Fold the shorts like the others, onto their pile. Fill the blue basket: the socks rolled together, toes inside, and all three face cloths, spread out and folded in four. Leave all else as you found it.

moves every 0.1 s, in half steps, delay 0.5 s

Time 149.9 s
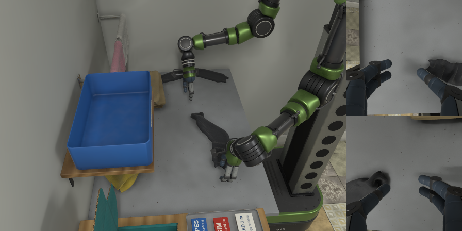C543 R516731529501600492483508598050t500466646i512533646m488534646e596654556 L543727414480598510497490599045t500532646i512470647m488470647e620657444

R520514459484508499500 L502524572521502489500
R518516461484508499500 L502524566519502489500
R516516465486508499500 L501524558517502489500
R514516471488508499500 L501522548516502491500
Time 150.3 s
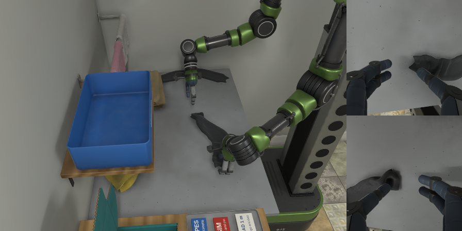C543 R519733522502599483489517598050t500466646i512533646m488534646e598654556 L543730426488597521497479598045t500532646i512470647m488470647e619657444

R513514477490506499500 L502522538514502493500
R511516483 L504522528510502495500
R509518489496502500500 L503522520
R508520492 L503524514
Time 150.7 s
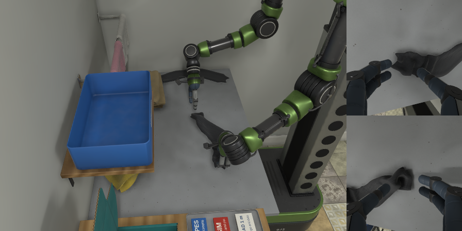C543 R522735515502597474493526596050t500466646i512533646m488534646e600655556 L543734437495595531497468595045t500532646i512470647m488470647e617657443

R508524494 L503526512
R506526494 L503526512
R506528494 L503526510
R506526496 L502524508
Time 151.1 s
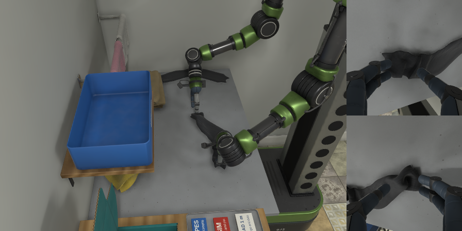C543 R523738512501595470496530595050t500466646i512533646m488534646e600655555 L543738442498593537496463593045t500532646i512470647m488470647e614656442

R506522498 L502522508
R504516498 L502516506
R504512498 L502510504
hold
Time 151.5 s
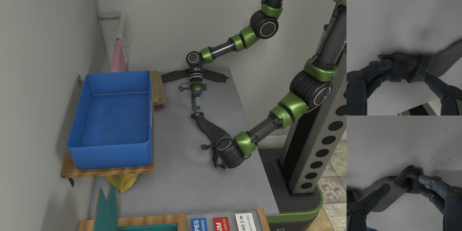C543 R524742510501595470496530595050t500466646i512533646m488534646e599655555 L543742444498593538496462593045t500532646i512470647m488470647e613656442

hold
R500500502500498500500 L502502500
R500500504500496500500
R498500506500492500500 L504502496i500499500
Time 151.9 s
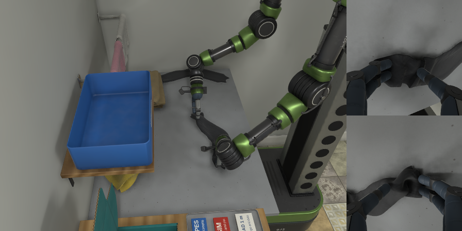C543 R525746510501595470496530595050t500466646i512533646m488534646e597654555 L544745445498593538496462593045t500532646i512470647m488470647e611656441

R496500508500490500500m500500501 L504502494
R497500510500490500500 L506500492
R495500512500488500500 L505500490m500498500
R493500512502488500500 L507500488i500497500m500497500
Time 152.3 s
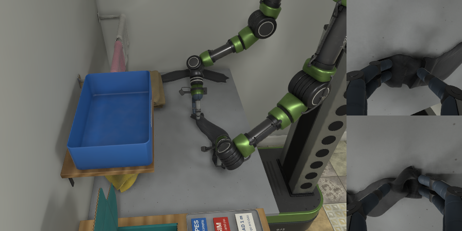C543 R525746510501595470496530595050t500466646i512533646m488533646e597654555 L544746445498593537497463593044t500532646i512471647m488470647e611656441

R493500514502486500500i500501501m500503501 L507500486
R493500514502486502500 L507500484m500497501
R493500516502486500500 L507500484i500497501m500497501
R491500517502486500500m500504500 L509500483i500497501
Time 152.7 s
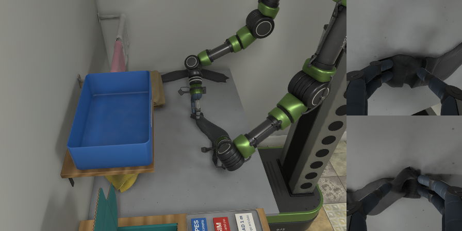C543 R524746511503595470490530595048t500466646i512533646m488531647e594653555 L544746444498593537497463593043t500532646i512471646m488472646e611656441

R493502516502486500500 L509500485i500497501
R491500517500488500500 L507502486i500497501m500497501
R495502514500488500500 L507502486
R495500512502488500500i500502500 L505502488m500496501
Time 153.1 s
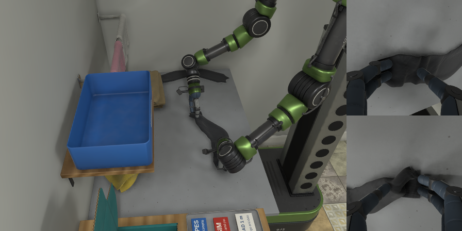C543 R523746513505596472483529594049t500466646i512532647m488531647e590652555 L545746441498593537497463593044t500532646i512470646m488471646e611656440

R497500510502488500500i500503500m500504500 L505502490i500496501
R496500508502490500500
R496500506500492502500 L504502494
Lm500495501
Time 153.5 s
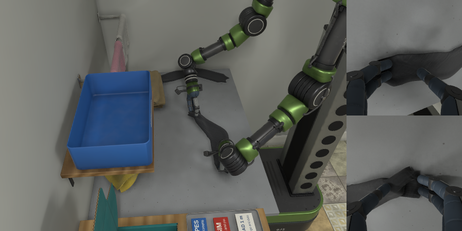C543 R521746516507596473476528593049t500466646i512532647m488532646e585650555 L546746439498593537497463593044t500532646i512471646m488471646e611656439

Rm500502501 Li500495501
hold
Rm500502501 Lm500494501
Ri500501500m500502501
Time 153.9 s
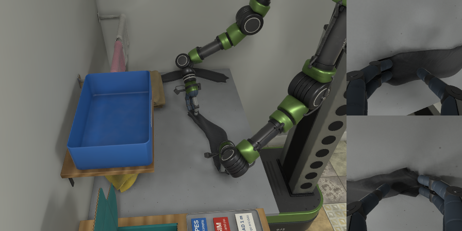C543 R520746517508596474471527592050t500466646i512533647m488534646e582649555 L546746437498593537497463593044t500532646i512471646m488471646e610656439

Ri500499500
L502500500
R502494500 L502496500i500494502m500494501
R502488502t500499500 L502490500m500494501
R504478504 L504482498i500495501
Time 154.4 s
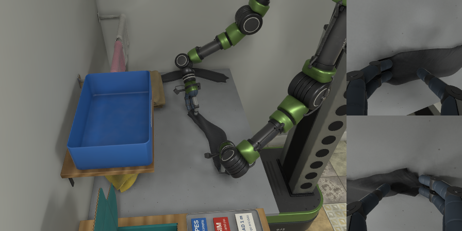C543 R520746518508596474470527591050t500466646i512534647m488533647e582649555 L546746437498593537497463593044t500532646i512471646m488471646e610656439

R504468506m500501500 L504474496
R506462508m500499499 L504466494i500500499m500502500
R507462510i500501500 L502464494i500503499m500504499
R507468512 L502466494i500504499
R507478514t500499500 L501472490
R511486517504496502500m500501500 L501476486498500502500
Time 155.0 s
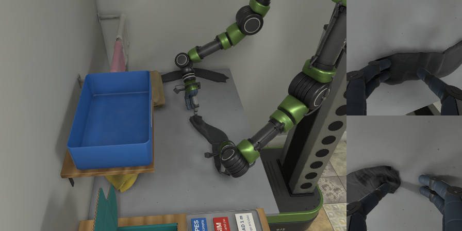C543 R520744518508596474470527591052t500466646i512534647m488535647e584650555 L546744437498593537497463593049t500532646i512466648m488466647e612656440

R515494525506492504500 L503480478496498502500t500501500i500500499
R522498537508488506500t500499500 L504484468492498504500i500499500
R529500548510488505500t500499500i500501500m500501500 L505484456490498505500m500499500
R536500560510486505500 L505486444488498505500
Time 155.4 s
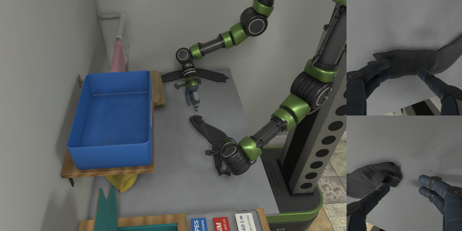C543 R521739519508596474470527591051t500465646i512534647m488534646e589652556 L547739435498593537497463593046t500532646i512468647m488469647e614656441

R540500570512484507500t500499500m500501500 L504486436488498507500t500502500i500499500m500498500
R547500577512484507500i500501500 L504486430486498507500m500499500
R551500585515482509500t500499500m500501500 L506486426486498507500i500498500m500498500
R553502591515482509500i500501500 L506488424486498507500m500499500
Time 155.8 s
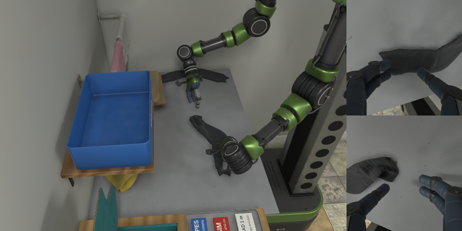C543 R523738524507597477465524591053t500465645i512534647m488534646e593653557 L547736431497594535496465594046t500532646i512469646m488469646e615656441

R556502595517480509500t500499500i500501500m500501500 L506488424486498507500t500501500m500498500
R558502599517480509500 L506490428486498507500i500499500m500499500
R560502601517480509500t500499500i500501500m500501500 L504490434486498505500t500502500i500498500m500498500
R560502599517480509500i500501500 L505492442486498505500m500499500
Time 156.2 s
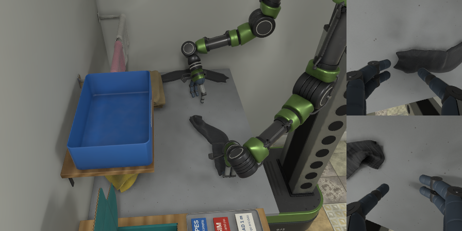C543 R529738535505599484457516589054t500464645i512535647m488535646e601655559 L547734421493595529496471596049t500534646i512468647m488468646e614656439

R558504597517480509500t500499500m500501500 L505494450488500505500t500502500m500498500
R555504593517480509500i500501500m500501500 L504496464488500505500m500499500
R551504589517480509500t500499500i500501500m500502500 L503496476490500505500
R549504581519480509500t500499500 L503498486
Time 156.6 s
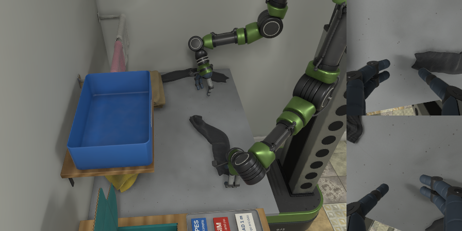C543 R538738551501600493447507585056t500463645i512536647m488536646e611657559 L548732408489597522496478597051t500534646i512466647m488466646e613656436

R544504574517480509500t500499500i500502500 L502498494
R540506564517480509500t500499500
R533506554514480507500i500501500
R529508546508480502500
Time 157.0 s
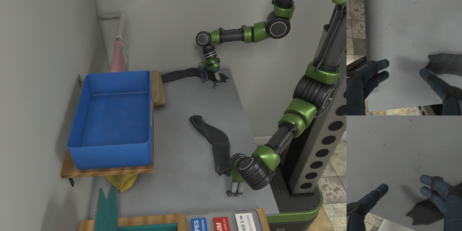C543 R547739566496600501438497578057t500462645i512536647m488536646e619657558 L548731400486598515496484599054t500536646i512465647m488465646e613655435

R524510539502478496500
R520514537496478492500
R518518535493478488500
R518520533493478488500
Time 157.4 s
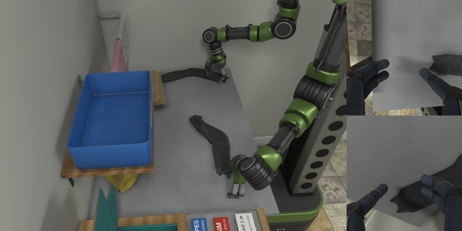C543 R554740578490599509430487570059t500461645i512538647m488538646e625657556 L548731399485598513496486599054t500536646i512465647m488465646e613656435

R516520531493478488500
R515520525493478488500
R511518521493480490500
R511514515493482490500
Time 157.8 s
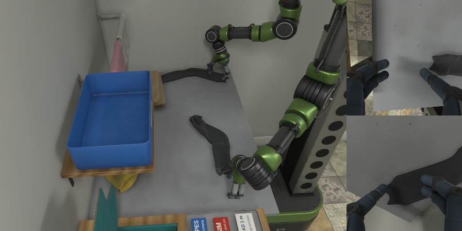C543 R558742585490599508422487561059t500461645i512538647m488538646e623657557 L548731399485598513496486599054t500536646i512465647m488465646e613656435

R507510512496486492500
R504506506496490494500
R502502504
hold
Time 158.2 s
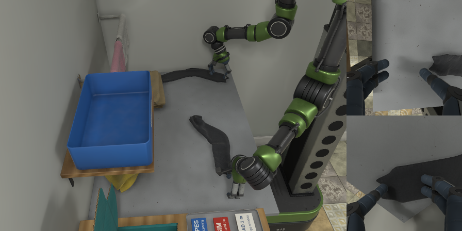C543 R560745589496600503414495551059t500461645i512538647m488538646e618657559 L548731399485598513496486599054t500536646i512465647m488465646e613656435

hold
hold
hold
hold
